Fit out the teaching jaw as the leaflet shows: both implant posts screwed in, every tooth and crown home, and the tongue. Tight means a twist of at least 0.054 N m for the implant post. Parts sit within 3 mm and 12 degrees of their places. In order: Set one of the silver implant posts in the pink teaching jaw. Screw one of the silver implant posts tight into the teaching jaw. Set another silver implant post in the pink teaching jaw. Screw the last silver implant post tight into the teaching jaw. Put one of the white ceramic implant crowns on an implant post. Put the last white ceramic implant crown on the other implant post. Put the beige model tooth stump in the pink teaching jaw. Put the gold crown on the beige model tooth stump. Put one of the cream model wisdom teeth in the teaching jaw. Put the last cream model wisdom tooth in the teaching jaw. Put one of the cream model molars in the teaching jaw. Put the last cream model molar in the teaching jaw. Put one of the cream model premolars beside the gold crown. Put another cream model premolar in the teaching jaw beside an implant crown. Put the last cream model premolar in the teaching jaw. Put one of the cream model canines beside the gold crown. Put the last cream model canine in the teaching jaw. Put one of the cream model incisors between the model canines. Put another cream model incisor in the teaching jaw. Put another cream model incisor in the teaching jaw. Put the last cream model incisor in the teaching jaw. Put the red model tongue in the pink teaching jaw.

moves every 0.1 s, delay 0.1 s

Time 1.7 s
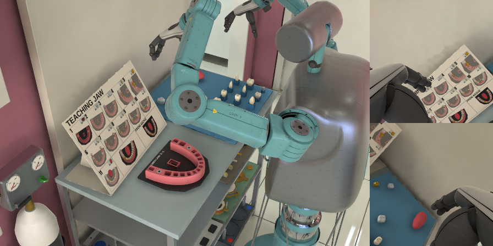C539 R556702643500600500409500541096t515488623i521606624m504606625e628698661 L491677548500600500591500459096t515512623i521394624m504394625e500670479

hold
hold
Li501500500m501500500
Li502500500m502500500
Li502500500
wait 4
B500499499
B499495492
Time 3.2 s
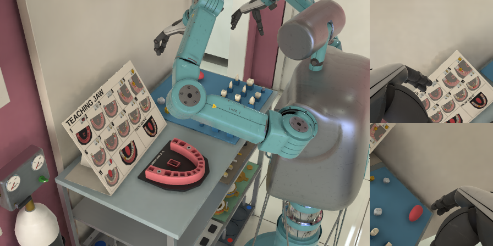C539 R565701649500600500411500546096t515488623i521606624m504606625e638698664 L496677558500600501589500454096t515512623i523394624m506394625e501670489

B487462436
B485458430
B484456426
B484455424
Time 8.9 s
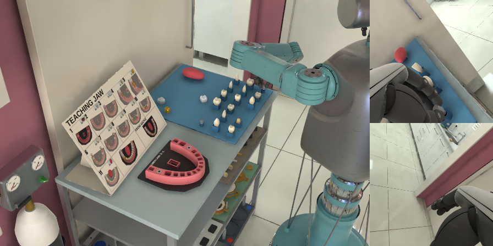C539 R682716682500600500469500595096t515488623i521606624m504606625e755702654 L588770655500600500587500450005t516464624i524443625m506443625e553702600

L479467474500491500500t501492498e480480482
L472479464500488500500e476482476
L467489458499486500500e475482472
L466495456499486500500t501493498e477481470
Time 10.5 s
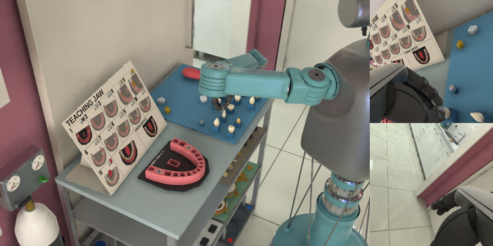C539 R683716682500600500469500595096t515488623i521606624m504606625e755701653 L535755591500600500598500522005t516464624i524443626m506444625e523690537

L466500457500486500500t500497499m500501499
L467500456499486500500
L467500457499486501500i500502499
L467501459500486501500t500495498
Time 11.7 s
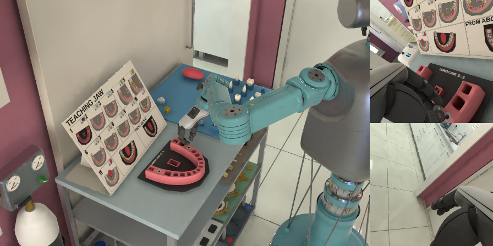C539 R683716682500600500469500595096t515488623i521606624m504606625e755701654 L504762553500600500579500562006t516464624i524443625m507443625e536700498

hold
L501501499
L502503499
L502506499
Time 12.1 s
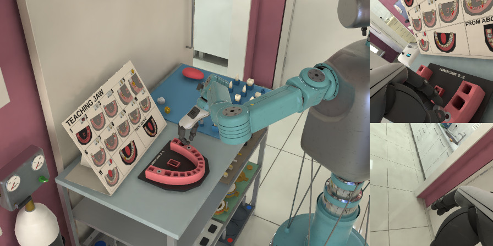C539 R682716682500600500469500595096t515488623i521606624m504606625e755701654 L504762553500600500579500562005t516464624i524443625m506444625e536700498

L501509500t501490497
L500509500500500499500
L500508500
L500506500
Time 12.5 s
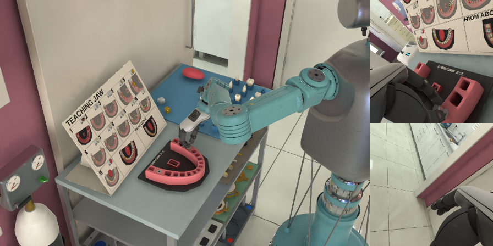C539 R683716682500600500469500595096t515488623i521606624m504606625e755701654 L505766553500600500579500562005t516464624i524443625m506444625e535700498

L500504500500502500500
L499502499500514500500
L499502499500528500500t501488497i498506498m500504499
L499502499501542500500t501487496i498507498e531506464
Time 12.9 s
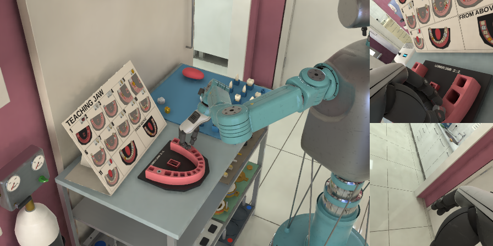C539 R683716682500600500469500595096t515488623i521606624m504606625e755701654 L505767553501600500583500555005t516464624i524443625m506444624e536701497

L499502499501551500500
L499502499500555500500t500489496i499506498e542502462
L500502499500555500500t500490497i499505498m500502499
L500502499501551500500t500492497i499504498
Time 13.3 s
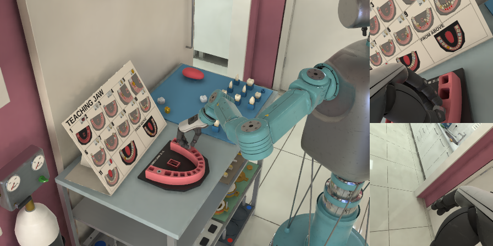C539 R683716682500600500469500595096t515488623i521606624m504606625e755701654 L505767553501600500600499490005t516464624i523443625m506445625e550702482

L500502499501546500500t500493498m500501500
L499502500501541500500
L499502500501535501500t500490497i499506498m500503499
L499502500501530501500t500488496i499507498m500504498
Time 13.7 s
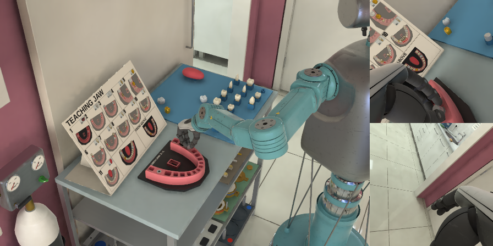C539 R683716682500600500469500595096t515488623i521606624m504606625e755701654 L505767552501600500572499430005t516464624i523443625m506444625e556693477

L499501500500528500500
L498502500500530500500
L498502500500535500500t500489497
L499501501500539500500
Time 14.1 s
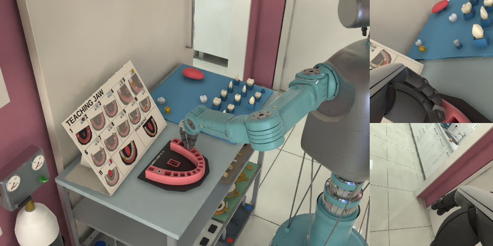C539 R683716682500600500469500595096t515488623i521606624m504606625e755701654 L505767552501600500536499407005t516464624i524443625m506445624e553691479

L499501501501545500500t499490497i499506498m500502499
R499500500 L499502501501551500500
L499501501501555500500t499492497i499505498
L499501502500556500500m501502500
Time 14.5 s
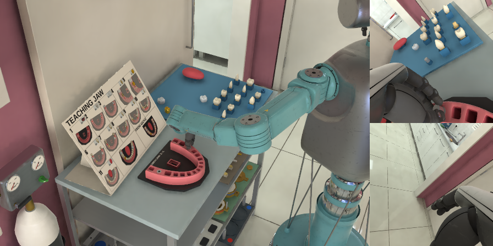C539 R683716682500600500469500595096t515488623i521606624m504606625e755701654 L505767552500600500474500403005t516464624i524443625m506444624e545698486

L500501502500557500500t499493498
L500501502500557500500t499491497
L500501501500556500500t499490497m500503499
L501501501500556500500
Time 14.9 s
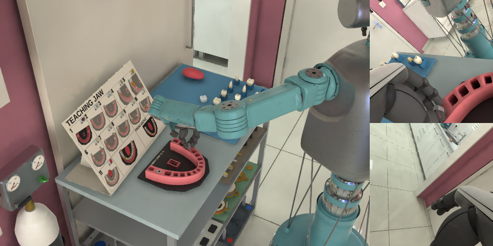C539 R682716682500600500469500595096t515488623i521606624m504606625e755701654 L505767553500600500412500453005t516464624i524443625m507444625e532698503

L501501501500551500500t499491497
L501501501500543500500m500502499
L501501501500529500500t499492498
hold
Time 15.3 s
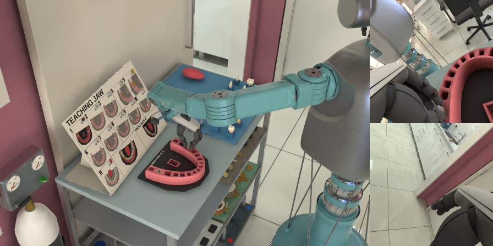C539 R682716682500600500469500595096t515488623i521606624m504606625e755701654 L505767553500600501403500522005t516464624i524443625m507444625e527698515

Lt500491497
L500501501500501500500
hold
Lt499492498i499504499
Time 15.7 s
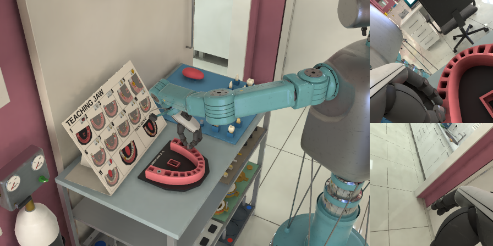C539 R682716682500600500469500595096t515488623i521606624m504606625e755701654 L505767553500600500406500533005t516464624i524443625m507444625e527698516

L501501500500499500500t500496499i499502499m500501499
L501500499500496500500t500501500i500501500m500499500
L501500499500486500500i500499500
L501500500500472500500t500501500i500498500m500498500
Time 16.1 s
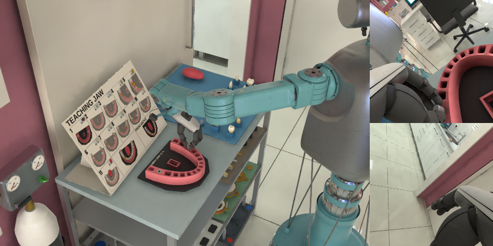C539 R682716682500600500469500595096t515488623i521606624m504606625e755701654 L505767553500600500405500531007t516465624i524443625m507444625e527698516

L500500500500459500500t500501500i500497500m500497500
L500500500500450500500t500502500i500497500m500497500
L500500500500447500500e518500466
L500499500500446500500
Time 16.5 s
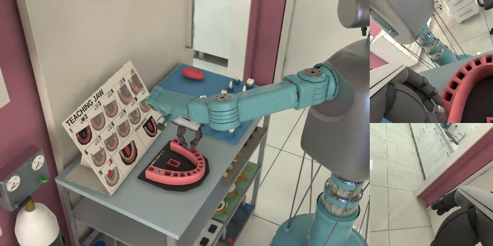C539 R682716682500600500469500595096t515488623i521606624m504606625e755701654 L505767553500600500403500478012t516468624i524440625m507441625e530698508

Re498501501 L500499500501446500500i500499500m500498500e528503459
L500499500501445500500m500498500
L501500500501445500500t499500500
L500500500501446500500i499499500e534496466
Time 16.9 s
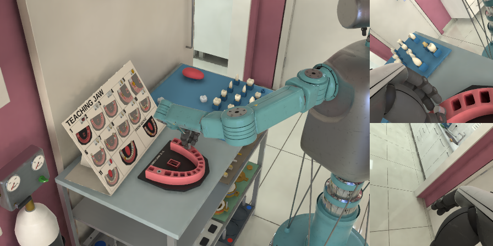C539 R682716682500600500469500595096t515488623i521606624m504606625e754702654 L505767553500600499447499415015t516469624i524439625m507439625e540698491

L500500501501450500500m500499500
L500500500501456500500
L500500499500461501500
L500499500500465501500e508476496
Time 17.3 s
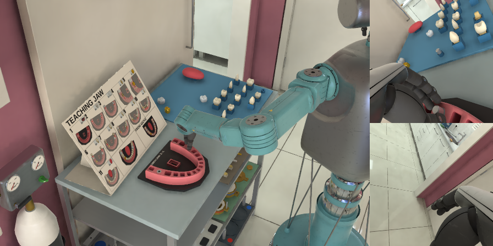C539 R682716682500600500469500595096t515488623i521606624m504606625e755702654 L505768553501600499517499401016t515469624i524438625m507438625e551694480

L501499501501469500500e505485498
L501500501501471500500
L500500500500471500500e505508496
L500500500500466500500
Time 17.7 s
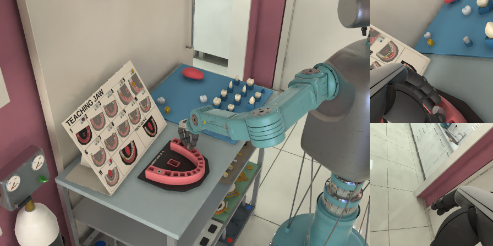C539 R682716682500600500469500595096t515488623i521606624m504606625e755702654 L505767553500600500559499419016t515469624i523438625m507438625e554687479

L499500500500460500500
L498499500500455500500
L498499500500450501500e478519517
L499500500500447501500
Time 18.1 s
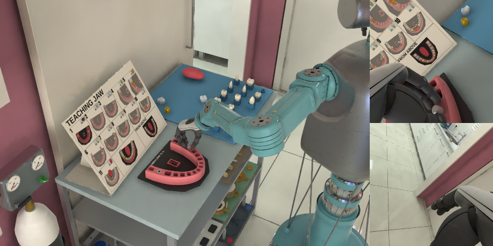C539 R683716682500600500469500595096t515488623i521606624m504606625e754702654 L505767553501600500593499462016t515469624i523438625m507438625e553695479

L500500500499445500500
L500500500499449500500
L500500500499457500500
L501501500499469499500
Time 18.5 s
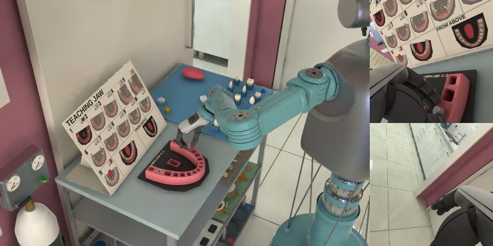C539 R682716682500600500469500595096t515488623i521606624m504606625e755702654 L505767553500600501593500537016t515469624i523438625m507438625e540699492

L501501500499484499500
hold
hold
hold
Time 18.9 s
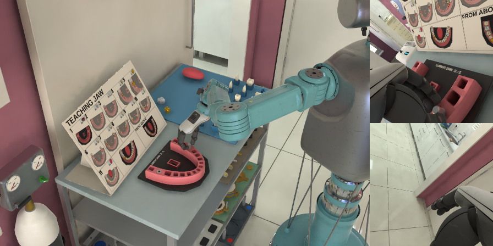C539 R682716682500600500469500595096t515488623i521606624m504606625e755702654 L505767553500600501579500562016t515469624i523438625m507438625e535698499

hold
L500500500499502500500t500495500i500504500m500504500
L500500500500504500500
L500500500500507500500i500505500m500504500
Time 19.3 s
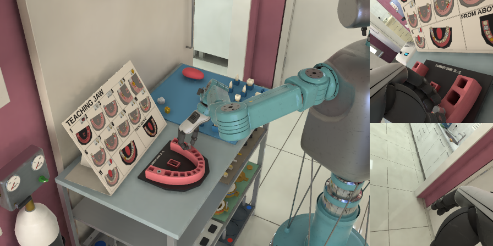C539 R682716682500600500469500595096t515488623i521606624m504606625e755702654 L505767553500600500580500560012t515467624i524440625m507439625e535698499

L499500499500511500500t500497499i500501500m499500500
L499500499500523500500t501489496i499503498m499503498e514502480
L500500500500535500500t502481493i499506497m499506497
L500500499501545500500t502480492i499507497m500507496e533501465
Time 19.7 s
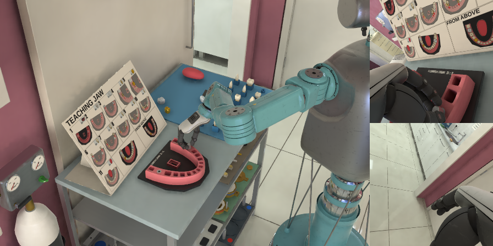C539 R682716682500600500469500595096t515488623i521606624m504606625e755702654 L505767553501600500592500538007t516465624i523443624m506442624e538699494

L499500499501550500500t502476490i499509497m500509496
L499500499501553500500t502476489i498510496m500509495
L499500500501553500500t501474489i498510496m499511495e528486478
L499500500501547501500t501476489
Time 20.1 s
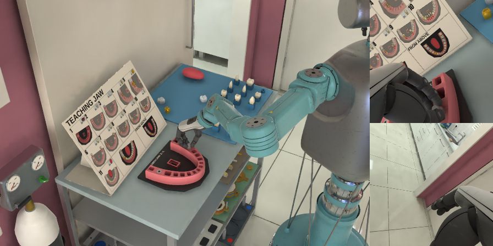C539 R683716682500600500469500595096t515488623i521606624m504606625e755702654 L505768553501600499595498467004t517463623i524444624m506443624e551697481

L499500500501540501500t501477490m500510496
L498500500501536500500t500478491i498508497
L498499501501532500500t500480492m500509496
L498500501501528500500t499481492i498507497m500508496
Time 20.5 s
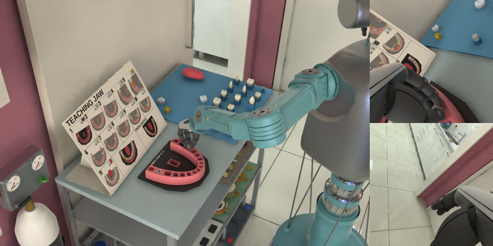C539 R682716682500600500469500595096t515488623i521606624m504606625e755702654 L505768552501600499561499421004t517463624i524444624m506443624e554687479

L498500501500526501500t499482493
L498499501500526501500t498484494i499506498m500507497
L498500501501533500500
L498500502501541499500m500507497
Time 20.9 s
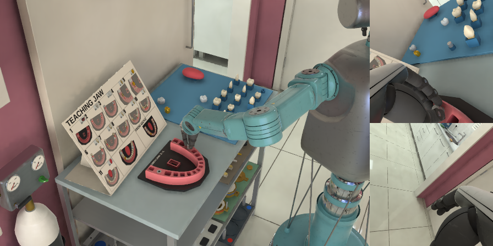C539 R683716682500600500469500595096t515488623i521606624m504606625e755702654 L505768552500600499527499404004t517463624i524444624m506443624e552688480

L499499502501548500500i498505498
L499499502501552500500t498485494m500506497
L499499502500553500500i499505498
L500499502500553500500
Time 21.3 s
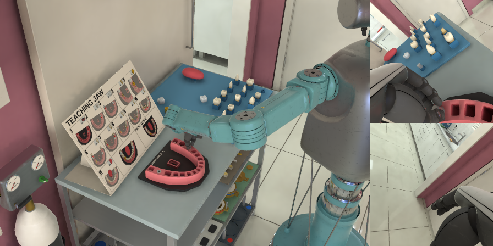C539 R682716682500600500469500595096t515488623i521606624m504606625e755702654 L505768552500600500459500409005t517463624i523444624m506442624e544696487

L500499503500554500500
L500499503500554500500t498483494i498506498m500508497
L501499502500554500500
L501499502500554500500
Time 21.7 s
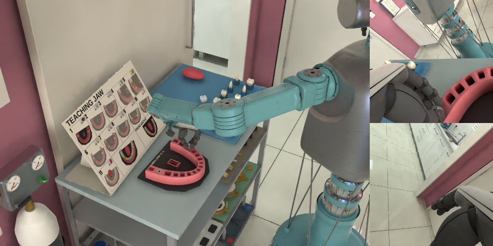C539 R682716682500600500469500595096t515488623i521606624m504606625e754702654 L505768552500600500407500464005t516463624i523444624m506442624e532698503

L501500502500549499500
L501500502499542500500t498484494i499505498m499506497
L501499502499528500500t498485494i500504498
L502499501500513500500t498486495m500505497
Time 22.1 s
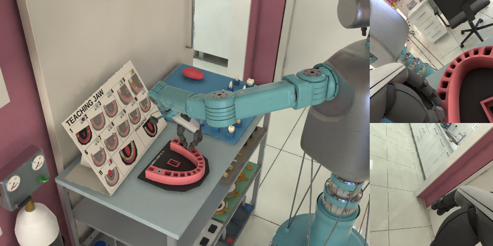C539 R682716682500600500469500595096t515488623i521606624m504606625e754702654 L504768552500600500404500528005t516463624i523444624m506443624e527699514

Lt497487495
L502499501t497486495
Lm500506498
L502499501500499499500t499493498i499502500m500503499
